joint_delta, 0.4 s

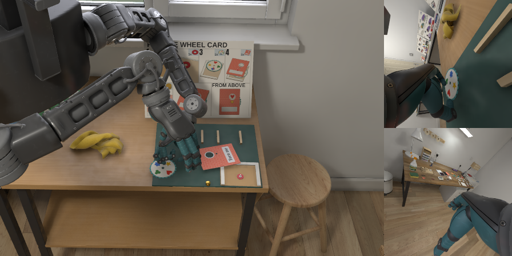R joints 99 8 -79 92 62 -97 79, 522 92 434, 0 0 -100, 100 0 0, 96, tips 15 -12 123, 21 106 124, 4 106 125, -13 107 122. L joints -43 53 6 114 103 -57 -145, 281 291 21, 52 -33 -79, 51 86 -2, 25, tips 16 -19 106, 16 -75 107, 7 -43 75, -10 -40 66. Torso joints 462. Base. Camera 1070 -441 1249, -50 52 -70, 70 71 3

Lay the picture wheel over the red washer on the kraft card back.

R499501499501499500500500 L507496485497486509499499t500500500i500501500m500500500r500500500 B500500500
